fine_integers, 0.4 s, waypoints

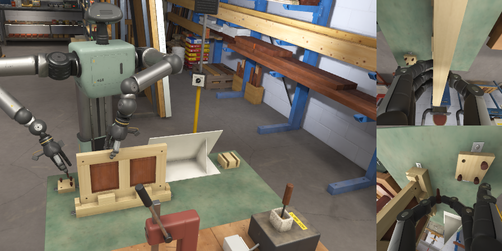R 291 -322 147, 46 30 -84, -88 25 -39, 7, tips 0 -14 144, 23 85 142, 0 10 146, -23 81 144. L 493 -170 297, -9 -30 -95, 96 -28 0, 18, tips 0 19 145, 23 -17 147, 0 -17 147, -23 -17 147. Base. Camera 1597 -648 1033, -70 57 -44, 60 79 7
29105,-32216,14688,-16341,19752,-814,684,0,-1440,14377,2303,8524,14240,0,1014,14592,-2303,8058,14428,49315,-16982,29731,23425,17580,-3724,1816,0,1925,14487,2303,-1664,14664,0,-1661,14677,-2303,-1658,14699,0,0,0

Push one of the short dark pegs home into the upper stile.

32239,-30405,19009,-12468,18102,-3413,0,0,781,13328,2303,8939,13935,0,-2291,12601,-2303,8022,14446,49367,-16985,29767,23421,17585,-3711,349,0,-462,13390,2303,-328,14173,0,-272,14190,-2303,-265,14212,-23,-1,-3
